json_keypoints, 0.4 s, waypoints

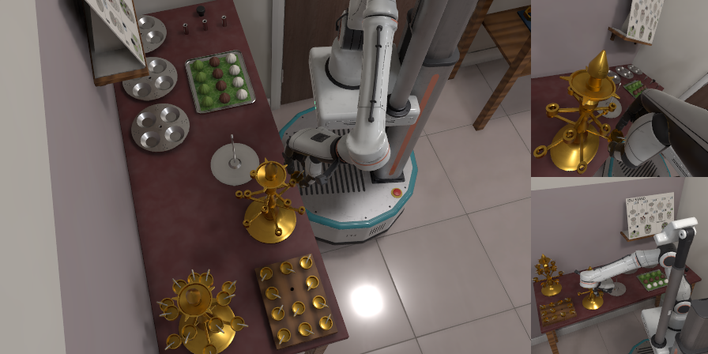R 286 441 170, 16 9 -98, 58 -82 2, 15, tips 21 41 176, 22 90 178, 10 64 90, -15 61 80, -32 59 73. Base. Camera 414 1077 1358, -3 -47 -88, -100 7 0
{"arm": {"points": [266.9, 429.6, 287.6, 276.4, 454.8, 169.4, 296.3, 426.6, 170.0], "thumb": [21.5, 41.4, 176.1], "index": [21.8, 90.5, 177.9], "middle": [9.7, 64.1, 89.5], "ring": [-14.8, 60.7, 79.7], "little": [-31.6, 59.5, 72.6]}, "base": [0.0, 0.0, 0.000]}

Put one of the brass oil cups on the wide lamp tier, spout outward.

{"arm": {"points": [274.2, 424.1, 285.2, 287.8, 441.8, 166.9, 299.3, 425.5, 167.4], "thumb": [22.0, 47.9, 174.6], "index": [22.3, 84.9, 176.4], "middle": [9.6, 64.1, 89.5], "ring": [-14.9, 61.3, 79.0], "little": [-31.1, 59.5, 72.8]}}
